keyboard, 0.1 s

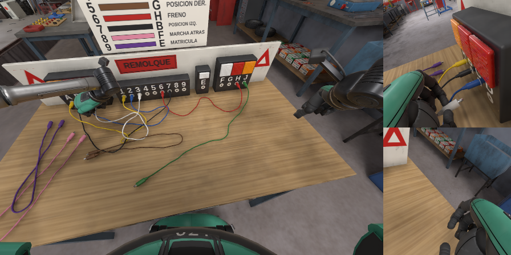R 345 314 309, -16 97 20, 77 0 64, 13, tips 17 27 106, 18 67 108, 6 43 74, -10 40 66, -22 39 60. L -396 401 408, -20 93 30, 96 13 24, 0, tips 18 -35 106, 18 -56 108, 7 -46 62, -10 -43 55, -22 -42 50. Base. Head 0 46. Camera 452, 0 79 61, 100 0 0

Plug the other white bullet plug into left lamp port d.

L> a1 f3 w2 k1 e1 x1
